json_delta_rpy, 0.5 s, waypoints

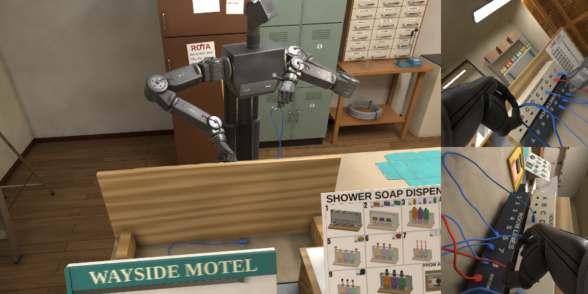R 470 -305 187, 56 -47 -68, 64 77 0, 16, tips 14 20 91, 14 59 92, 6 37 62, -8 34 56, -18 33 50. L 434 -42 405, 32 -27 -91, -69 59 -42, 0, tips 14 -34 92, 16 -44 92, 5 -39 52, -8 -37 46, -18 -35 42. Base. Camera 1524 -653 1019, -80 25 -54, 32 95 -4

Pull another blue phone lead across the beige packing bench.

{"right": {"position": {"x": 0.0, "y": -0.3, "z": -0.1}, "thumb": {"thumb_x": 0.0, "thumb_y": -0.1, "thumb_z": 0.0}, "index": {"index_x": -0.2, "index_y": 0.0, "index_z": -0.1}, "middle": {"middle_x": 0.0, "middle_y": 0.0, "middle_z": 0.1}, "ring": {"ring_x": -0.1, "ring_y": 0.0, "ring_z": -0.6}, "little": {"little_x": 0.2, "little_y": 0.0, "little_z": 0.1}}, "left": {"position": {"x": -0.2, "y": -0.1, "z": 0.0}, "thumb": {"thumb_x": 1.7, "thumb_y": -12.5, "thumb_z": -8.9}, "index": {"index_x": 1.5, "index_y": 11.1, "index_z": -8.1}, "middle": {"middle_x": 0.0, "middle_y": 1.2, "middle_z": 0.2}, "ring": {"ring_x": -0.6, "ring_y": 1.2, "ring_z": 0.5}, "little": {"little_x": 0.5, "little_y": 0.8, "little_z": 0.4}}, "base": {"forward": 0.0, "left": 0.6, "turn_left": 0.0}}
